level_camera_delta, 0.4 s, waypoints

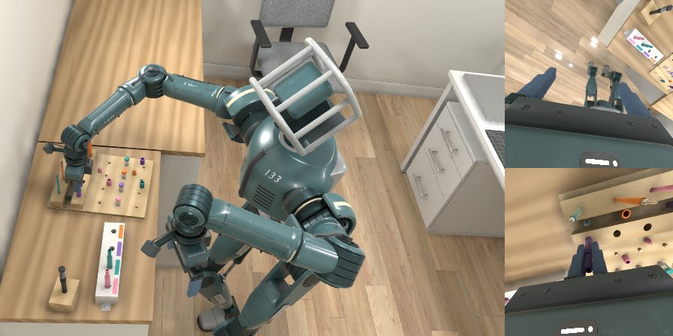R -288 1346 1092, 0 100 0, 0 0 100, 12. L 39 978 612, 0 100 0, -42 0 91, 110. Base. Camera 1428, 14 72 68, 98 -19 0

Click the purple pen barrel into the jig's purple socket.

R504461494500500500488 B500500500
